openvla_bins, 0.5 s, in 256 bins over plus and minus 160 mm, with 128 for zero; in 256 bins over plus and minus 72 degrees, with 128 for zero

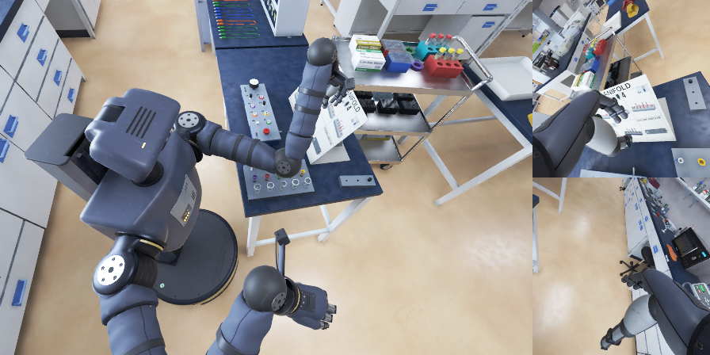R 84 291 571, -9 50 86, 98 20 -1, 96, tips 15 -12 123, 21 106 124, 4 106 125, -13 107 122, -28 104 102. L 216 -251 806, -11 49 86, -83 43 -35, 27, tips 15 -26 124, 24 -68 126, 6 -68 125, -10 -40 66, -21 -39 59. Base. Camera 1663, 9 -50 -86

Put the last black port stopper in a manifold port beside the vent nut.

128 128 128 128 128 128 255 128 128 128 128 128 128 128 128 128 128 128 128 128 128 128 205 181 122 127 132 134 73 128 128 128 128 128 128 128 128 128 128 128 128 128 128 128 128 128 128
